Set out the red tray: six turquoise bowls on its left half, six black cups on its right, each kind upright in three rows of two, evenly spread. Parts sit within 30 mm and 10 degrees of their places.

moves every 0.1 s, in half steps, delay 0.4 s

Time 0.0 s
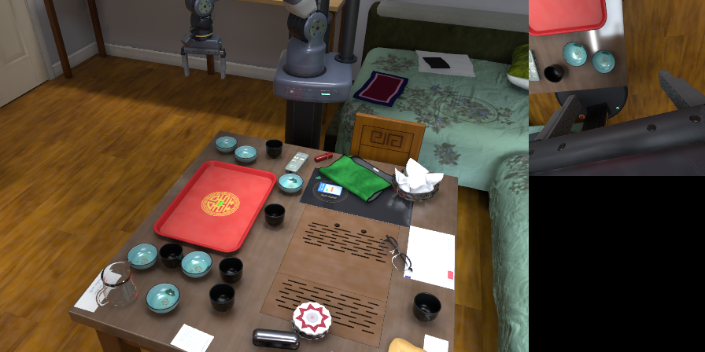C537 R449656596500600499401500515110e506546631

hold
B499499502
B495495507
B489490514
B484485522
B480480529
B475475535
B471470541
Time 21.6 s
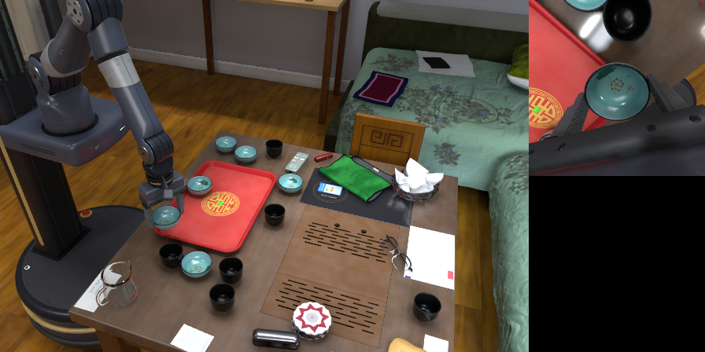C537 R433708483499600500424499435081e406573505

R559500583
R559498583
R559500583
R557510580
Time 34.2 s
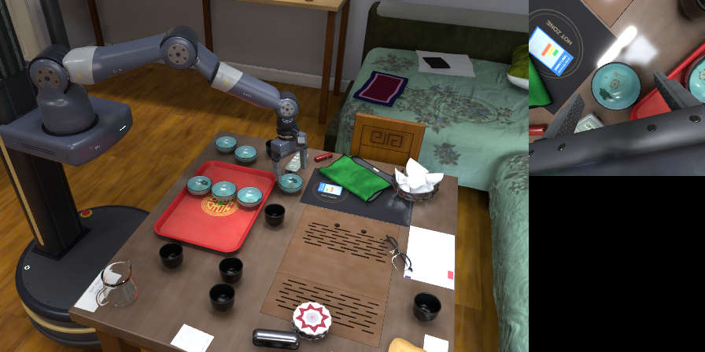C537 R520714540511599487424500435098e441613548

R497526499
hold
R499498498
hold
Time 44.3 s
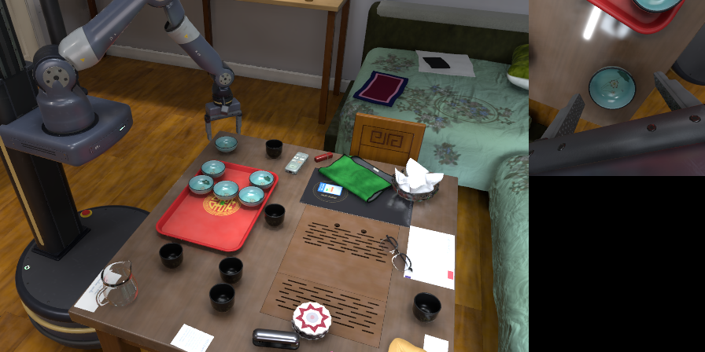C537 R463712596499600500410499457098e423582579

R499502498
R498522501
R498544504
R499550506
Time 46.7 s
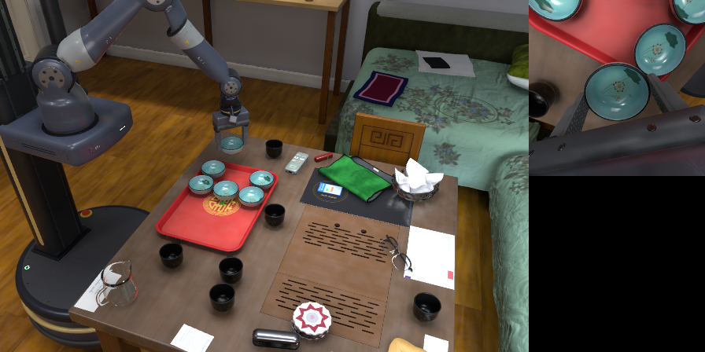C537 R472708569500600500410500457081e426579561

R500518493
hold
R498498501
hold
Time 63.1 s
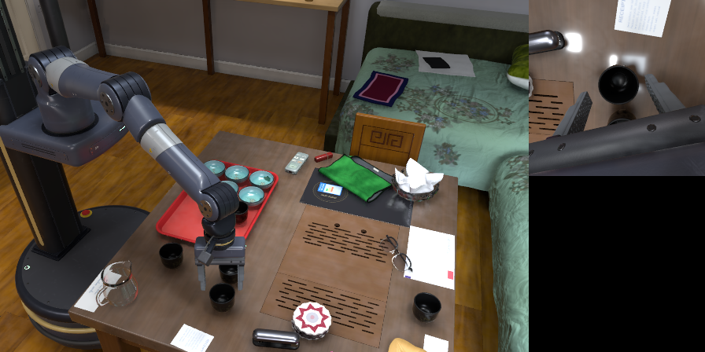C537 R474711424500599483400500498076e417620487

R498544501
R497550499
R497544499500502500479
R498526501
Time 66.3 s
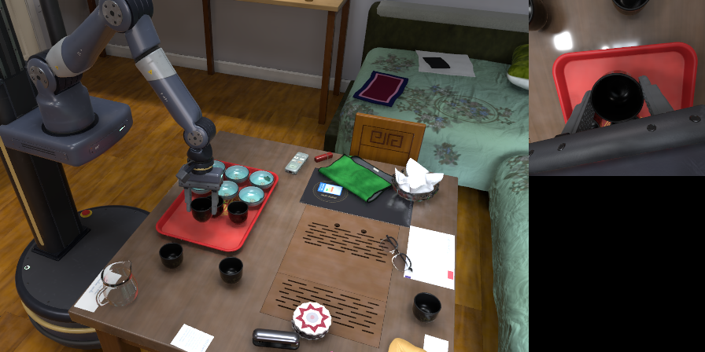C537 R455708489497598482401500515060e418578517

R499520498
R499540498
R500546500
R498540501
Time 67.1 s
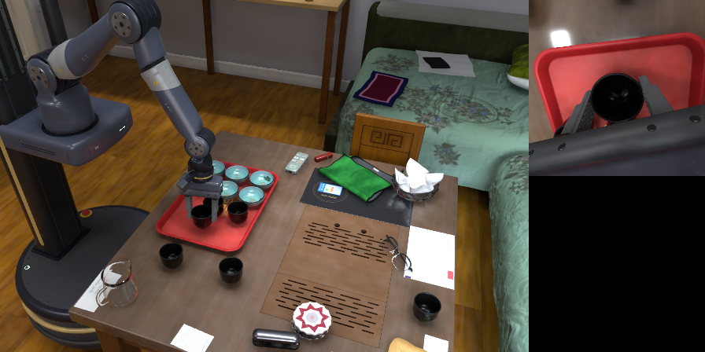C537 R455718491497599483401500516060e422584516

hold
hold
hold
R500466500500498500500
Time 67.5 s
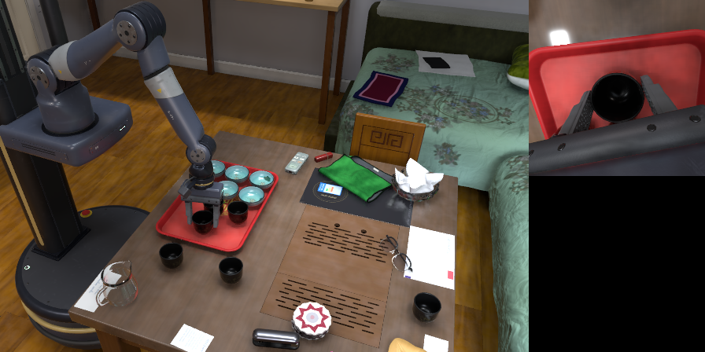C537 R455722491497599483401500516070e424588515

R502438492502494499500
R519442462505486497500
R535466428509476499500
R545484410510470501500
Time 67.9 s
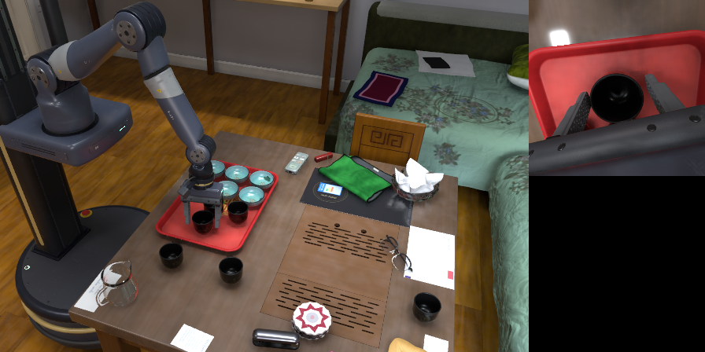C537 R454722491497599483401499516076e424588515

R547496405510468501500
R548500407510468501500
R548500407510470501500
R545500410510470501500
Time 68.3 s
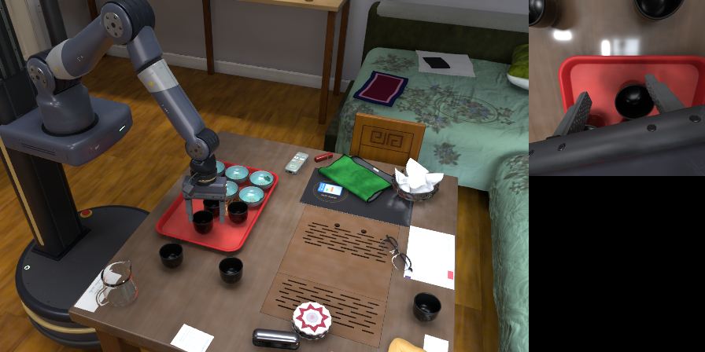C537 R460711480500599487400500503076e419583512

R542500412510472501500
R534498429507478500500
R522498456503486501500
R512498478500492500500
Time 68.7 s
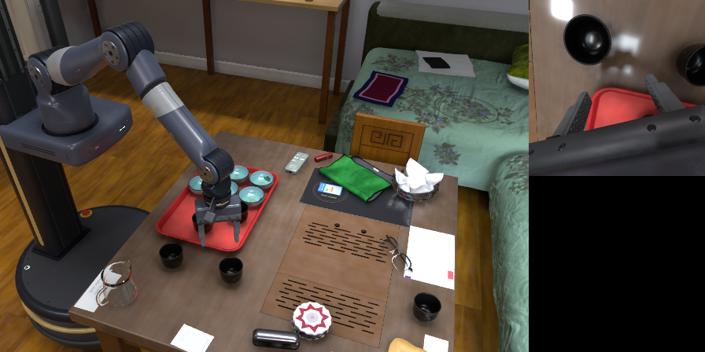C537 R471711460500600495402499480076e419595501

hold
hold
hold
R497522499
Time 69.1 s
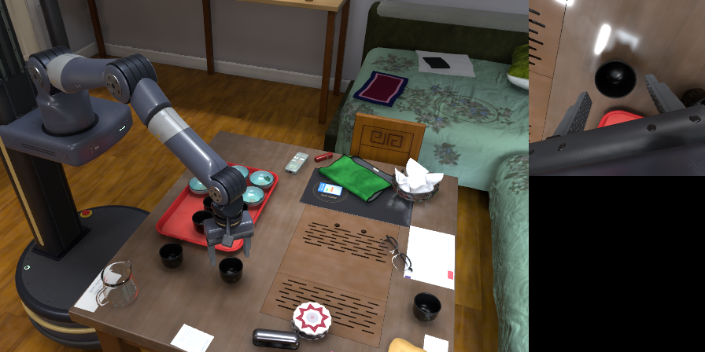C537 R477711447499600500406500465076e420611493

R497544499
R497552499
R500542500499500498479
R498526501
R498508501
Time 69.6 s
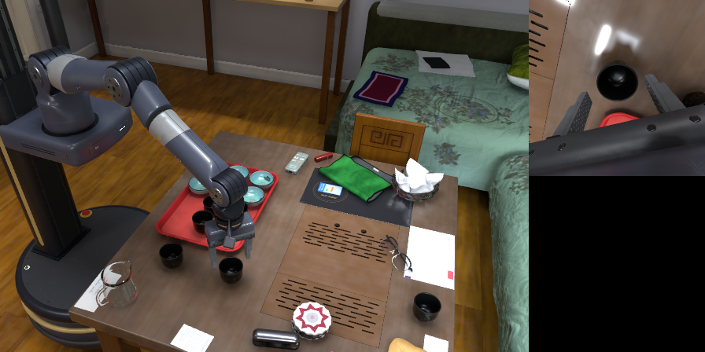C537 R478713446500600500406500465076e420613493

hold
hold
R500500500
R500500500500500500493
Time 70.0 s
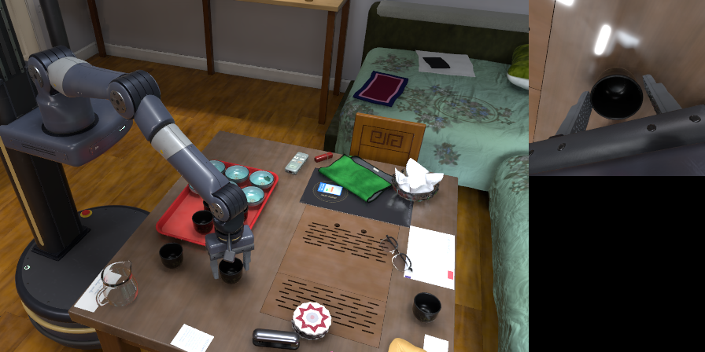C537 R477723446500600500406500465066e421620492

hold
hold
R498468501
R496434505
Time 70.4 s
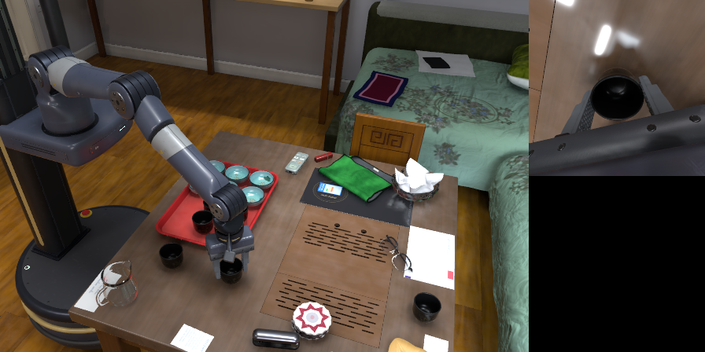C537 R477723446500600500406500465061e421620492

R482418521
R464428544
R449452565
R438480579
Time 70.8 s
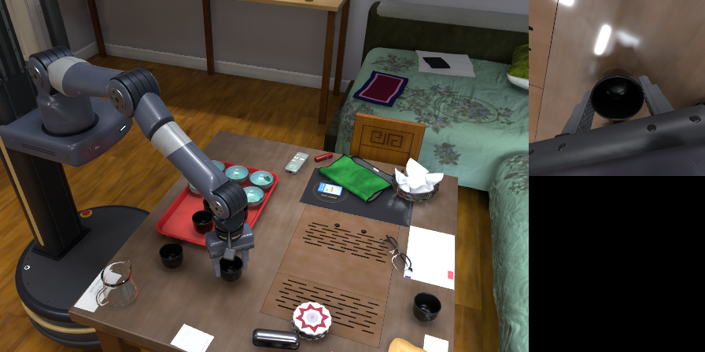C537 R477718446500600500406500465061e421619492

R432494584
R431496586
R431498586
R431498586
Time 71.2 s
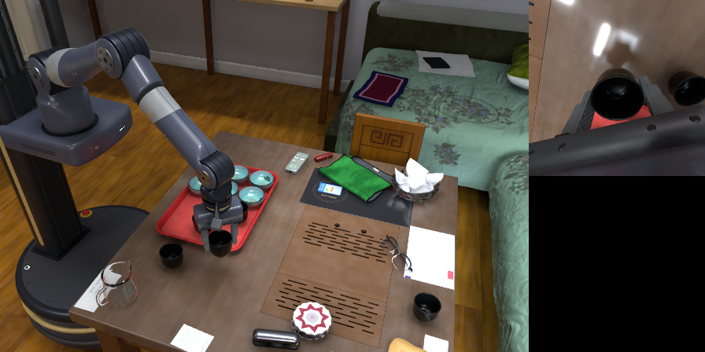C537 R469706457500600499406500465061e417597497

R432498584
R432498584
R433500582
R437506577
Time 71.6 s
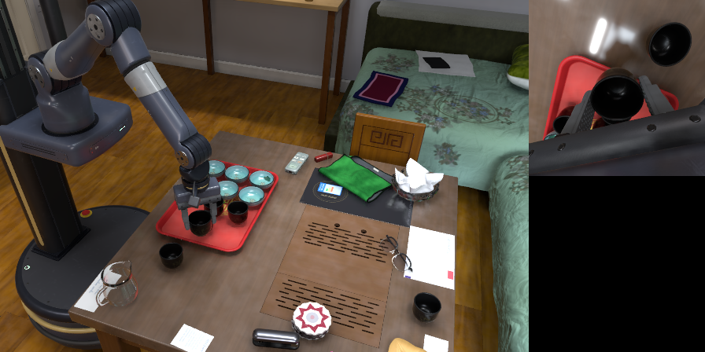C537 R454706475500600499406500465061e413581504

R459518551
R482528523
R494520506
R498506501
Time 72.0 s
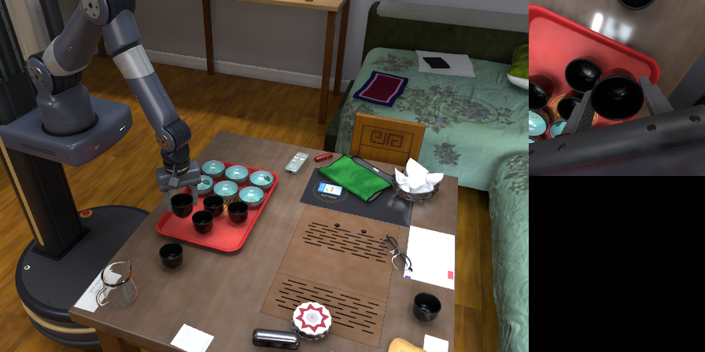C537 R440706493500600499406500465061e410572511

hold
hold
R500520500
R500542500
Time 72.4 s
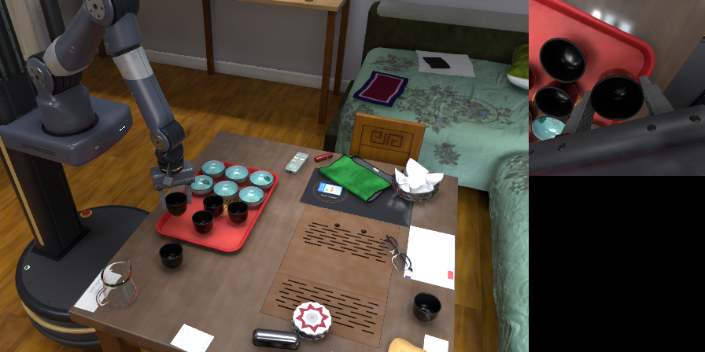C537 R436711498500600500406500465061e411573513

R500548500
R497540499
R497526499
R498514501500500500515
R498506501
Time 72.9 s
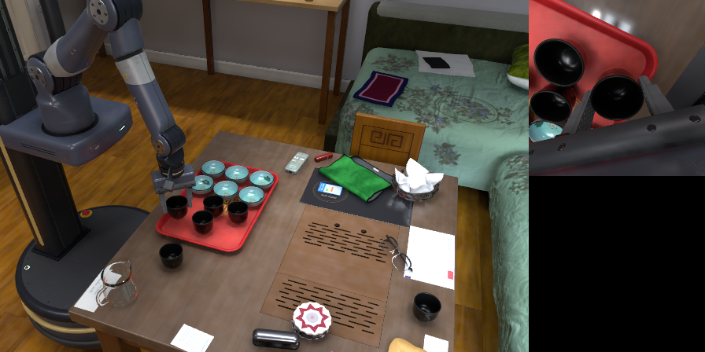C537 R436715498500600500406500465061e414577511

hold
hold
hold
hold
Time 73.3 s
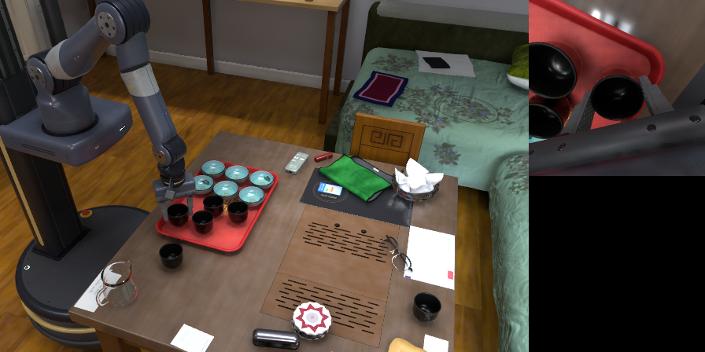C537 R436722498500600500406500465064e417582509

R499468498
R501438490
R500444455
R500466417
R501484396
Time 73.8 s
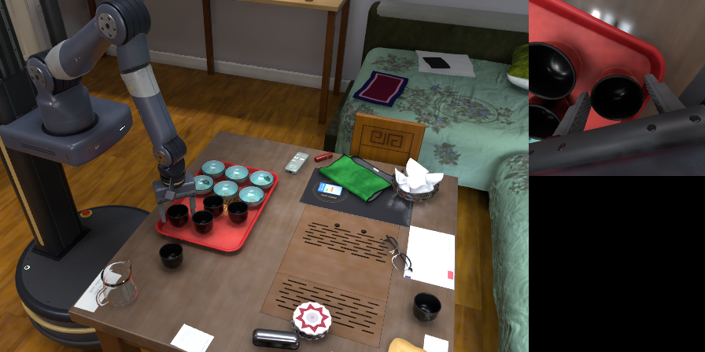C537 R436722498500600500406500465076e417582509

R503494395
R502500397
R501500403
R500500425
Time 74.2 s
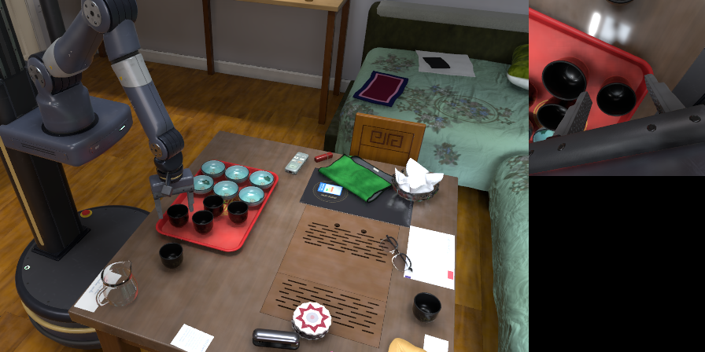C537 R436712488500600500406500465076e410575507

R500500451
R500500477
R500498493
hold
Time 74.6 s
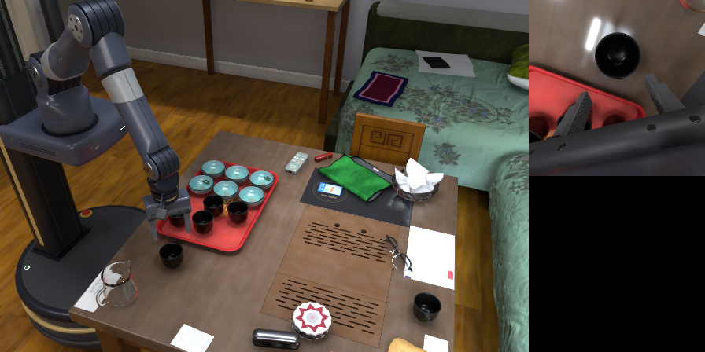C537 R437711466500600500406500465076e406581496

hold
R498522501
R497546499
R497552499
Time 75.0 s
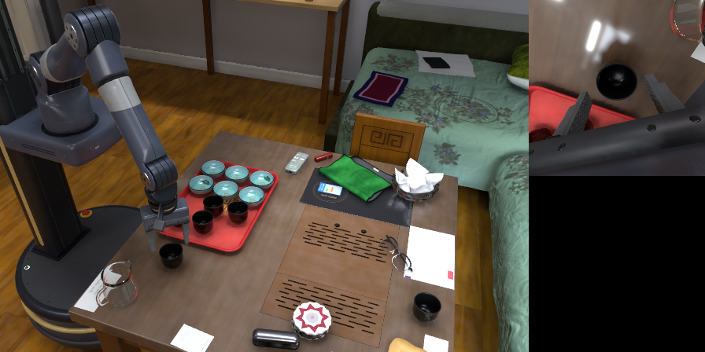C537 R437711459500600500406500465076e405583493

R500542500500500500479
R500526500
hold
R498500501
hold
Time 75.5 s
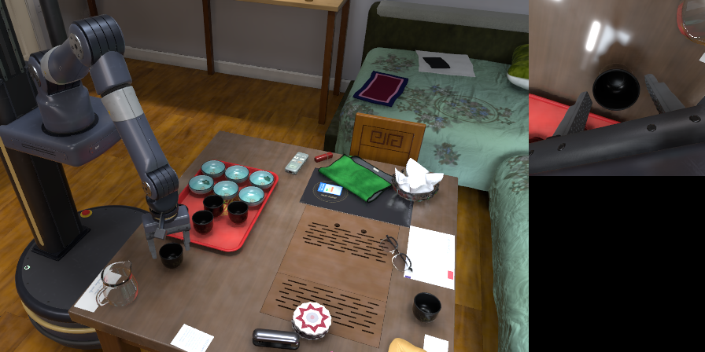C537 R437719459499600500406499465076e407589491

hold
R498500501500500500493
hold
hold
R498470501
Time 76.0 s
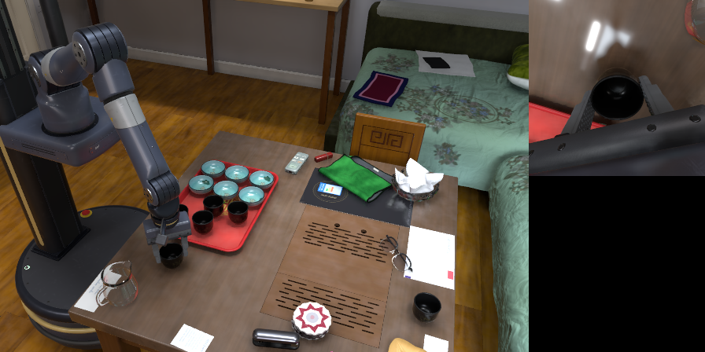C537 R437723459500600500406499465061e408591490

R499438503
R501416513
R501416532
R505436561
R506466586
R509486598
R510494600
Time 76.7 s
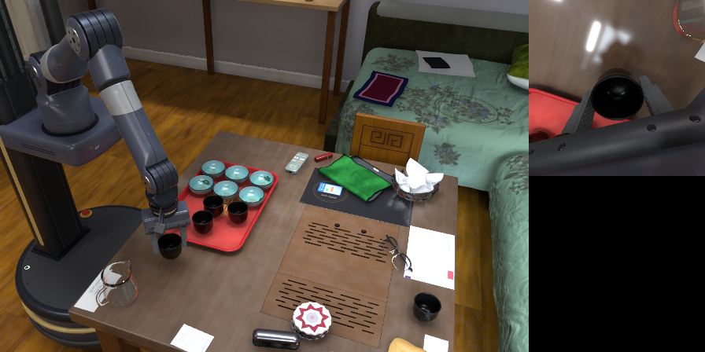C537 R437712460500600500406500465061e405583493

R509498601
R507500602
R509498601
R508500599
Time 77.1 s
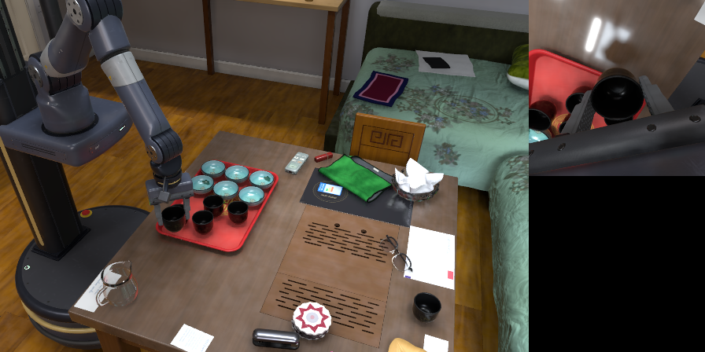C537 R439703477499600500406499465061e405572505

R507512590
R505526580
R504534547
R500534519
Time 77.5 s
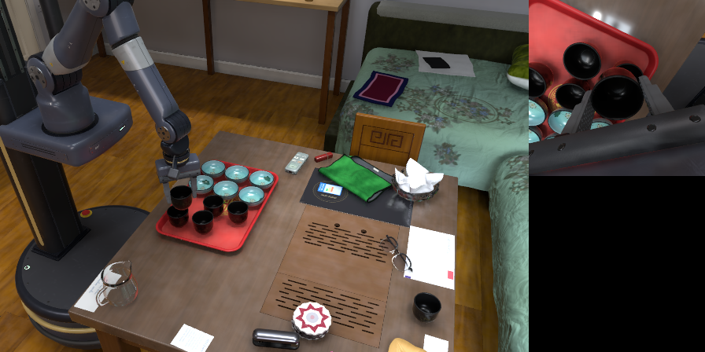C537 R441703499499600500406499465061e409568517

R499522503501500497500
hold
hold
hold
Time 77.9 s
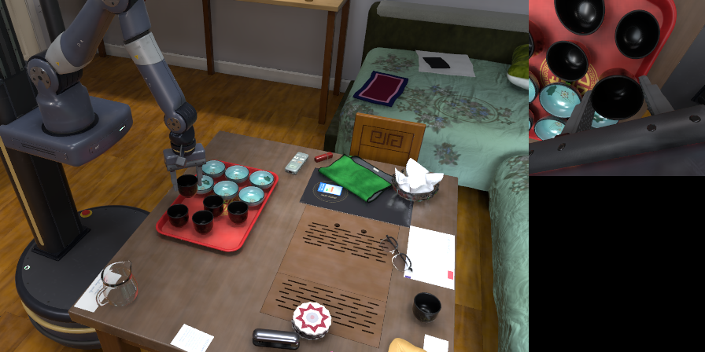C537 R442708515499600500406499465061e415570525

R499520498
R500540496
R499546498
R500540500
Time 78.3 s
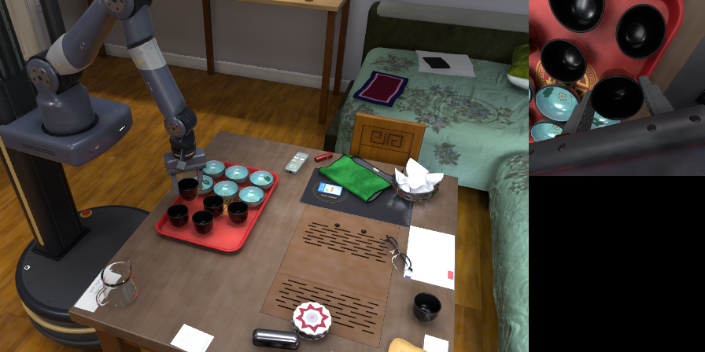C537 R442711515500600500406500465061e417572525

R500528500
R497516499500500500515
R497506499
hold
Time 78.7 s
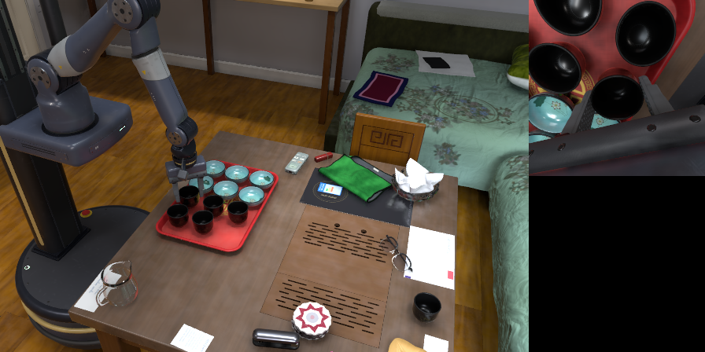C537 R442719515500600500406500465061e421578523

hold
hold
hold
R498464501
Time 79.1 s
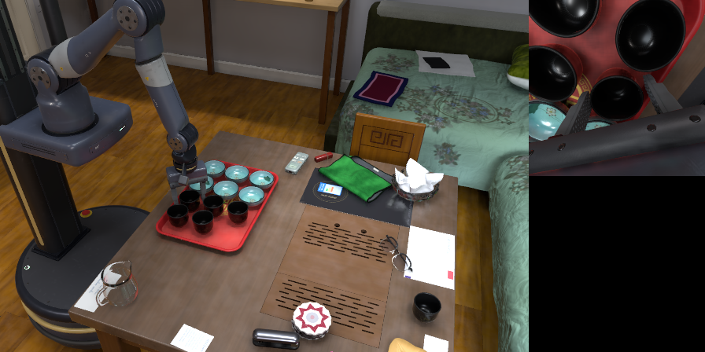C537 R442722515500600500406500465076e423582522

R500426500
R502402499
R505394497
R513392494
R522400491
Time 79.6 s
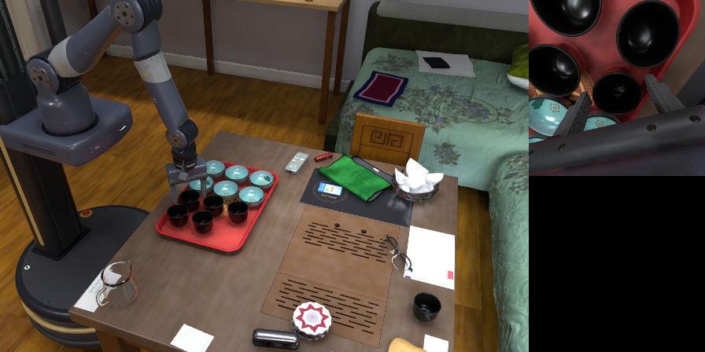C537 R442717515500600500406500465076e422579522

R528428488
R528460488
R518482491
hold
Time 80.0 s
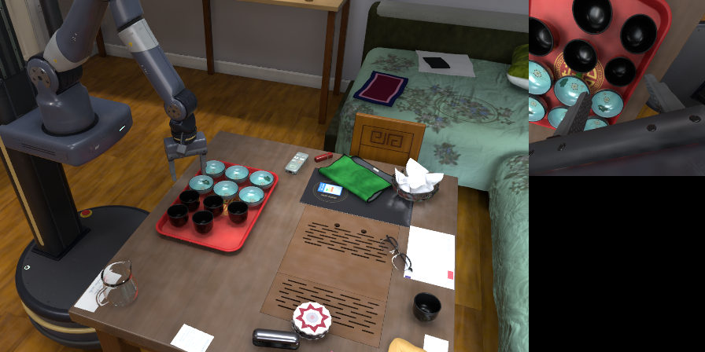C537 R444694514500600500406500465076e408563527

hold
hold
hold
hold
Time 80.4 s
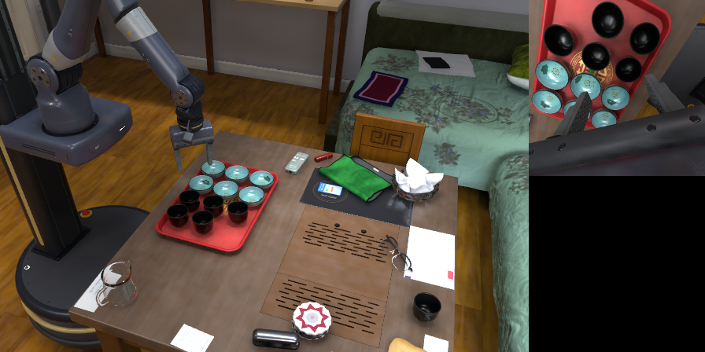C537 R449686512500600500406500465076e404559529

B499497502
B498492506
B497485510
B495480513
B493474517
B492469521
B492463524
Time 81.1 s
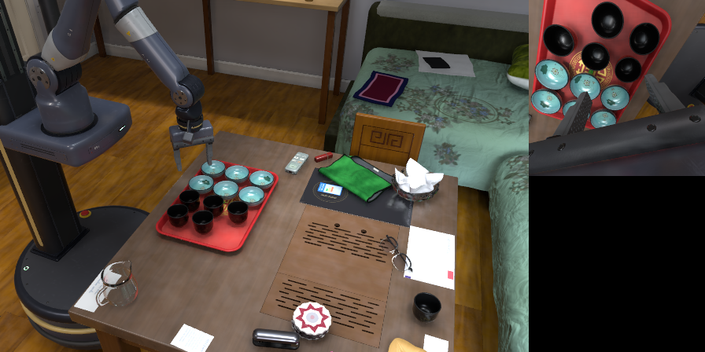C537 R449686512500600500407500464076e403559528

B491458528
B489453531
B488449534
B487445537
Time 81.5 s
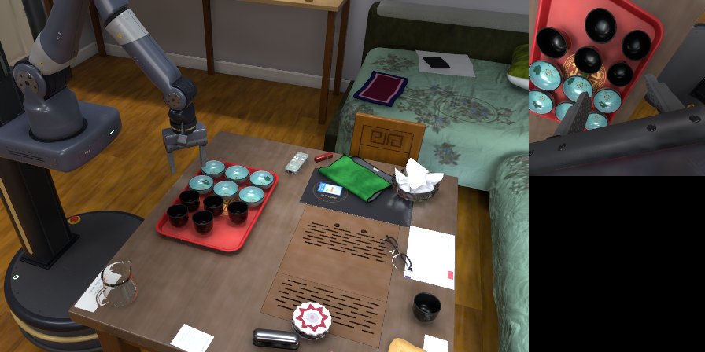C537 R444686509500600500409500460076e398559523

B487441540
B487438542
B486435543
B485432545
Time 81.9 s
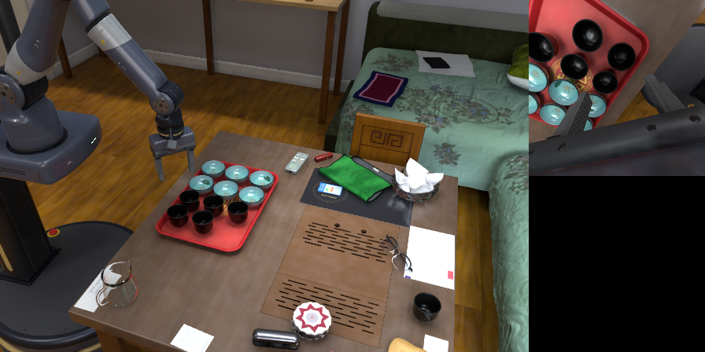C537 R436686502500600500413500451076e389559512

B485431546
B485430547
B485428548
B485427548
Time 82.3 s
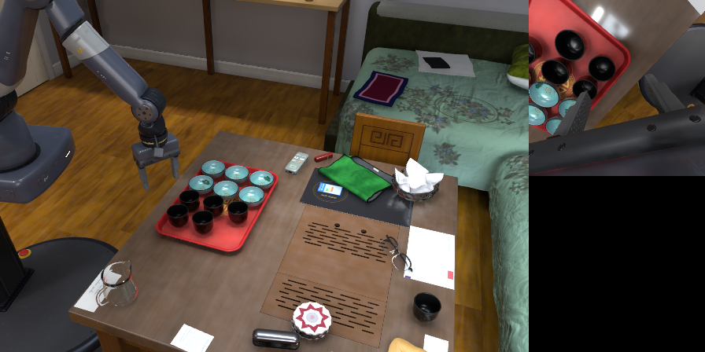C537 R427686492500600500419500441076e379559496

B485428548
B484430547
B484430547
B485431546
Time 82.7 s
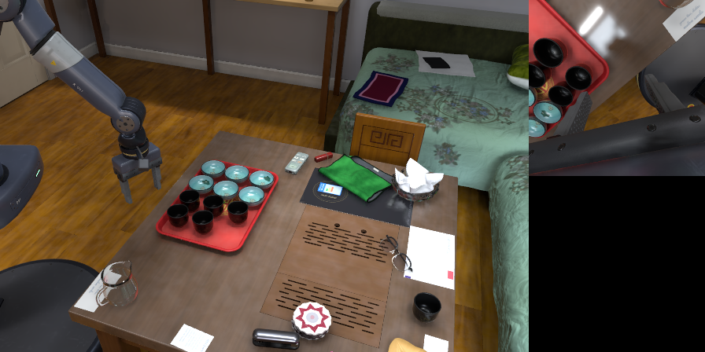C537 R418686479500600500429500430076e370559476

B486434544
B486436543
B487438541
B487442539
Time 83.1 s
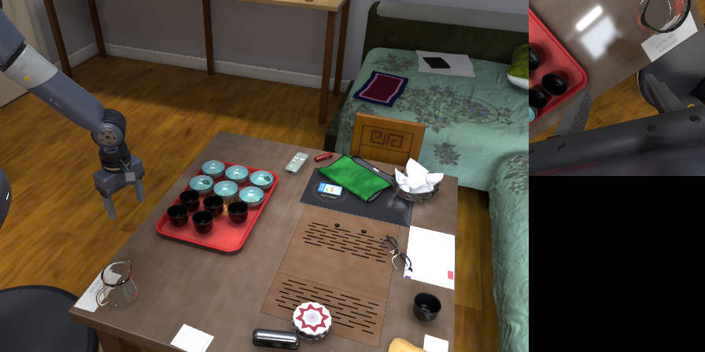C537 R411686465500600500440500420076e363559455

R500500500 B488447536
B489451533
B490455530
B490459527
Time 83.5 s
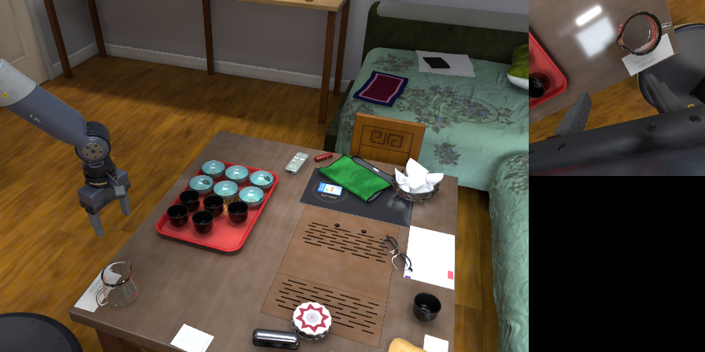C537 R406686451500600500450500413076e361559435

B491465523
B493471519
B495477516
B496482513
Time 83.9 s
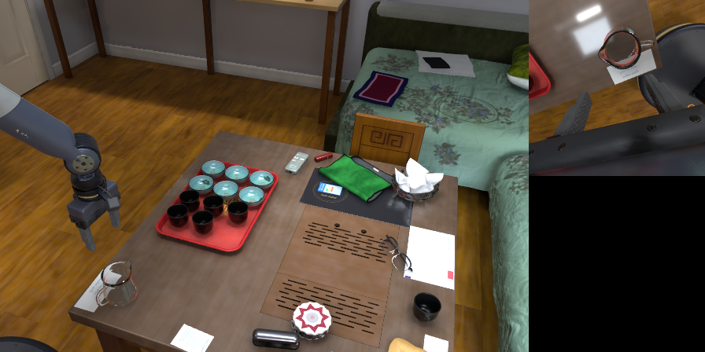C537 R404686440500600500459500409076e360559420

B497488508
B498494504
B500496502
B503494502
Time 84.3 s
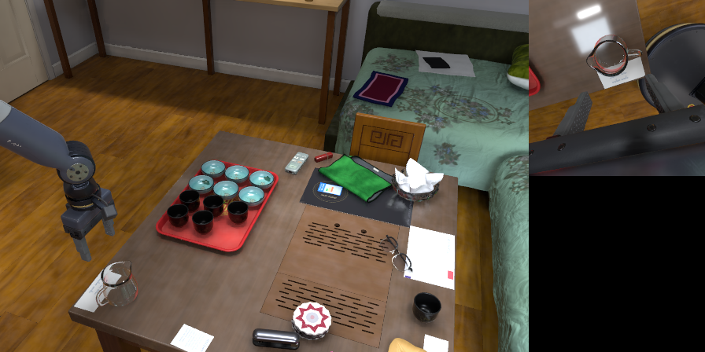C537 R403686434500600500465500406076e361559411

B505488505
B507481508
B510474511
B513468514
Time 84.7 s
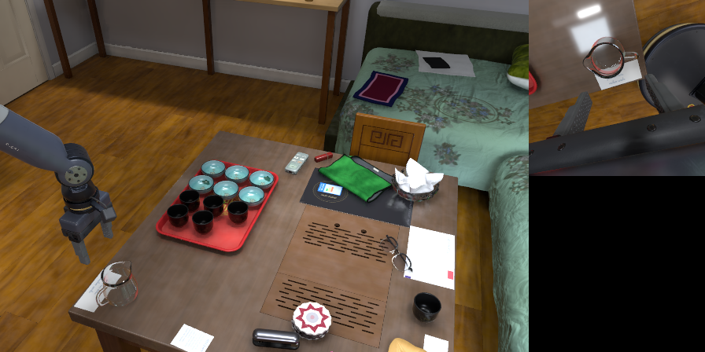C537 R403686432500600500467500406076e361559408

B515463517
B517458519
B519454520
B521449523
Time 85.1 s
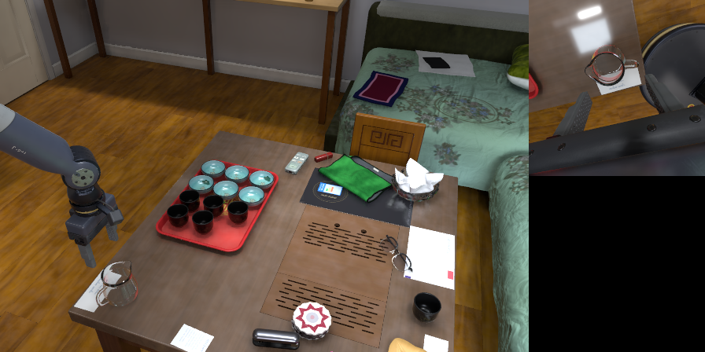C537 R408686429500600500469500405076e366559404

B522445524
B524442526
B526439527
B526437528
